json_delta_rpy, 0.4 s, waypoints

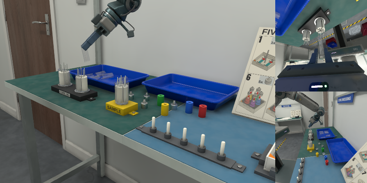R 533 134 187, -67 21 -71, -33 -94 2, 20. Base. Camera 210 -678 304, 53 79 -31, 83 -55 2

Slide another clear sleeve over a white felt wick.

{"arm": {"position": {"x": -10.4, "y": -15.9, "z": -11.2}, "rotation": {"roll": 3.2, "pitch": 9.7, "yaw": -2.9}, "grip": 0.17}, "base": {"forward": 0.1, "left": 0.0, "turn_left": 0.0}}
